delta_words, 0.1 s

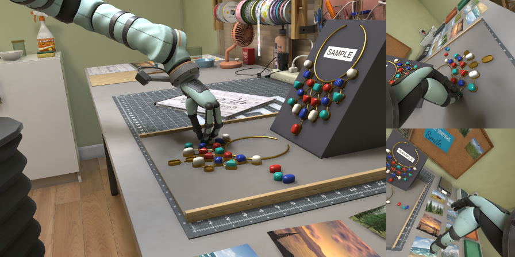R 23 -39 450, 0 100 0, 100 0 -10, 81, tips 13 -10 103, 18 89 104, 3 90 105. L 5 254 751, 0 100 1, -76 0 65, 3, tips 13 -29 104, 18 -44 105, 4 -45 106. Camera 286, -2 30 95, 100 7 0

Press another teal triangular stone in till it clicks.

R right 0 L left 1 down 1 close 3t500492498i500503498m500502498
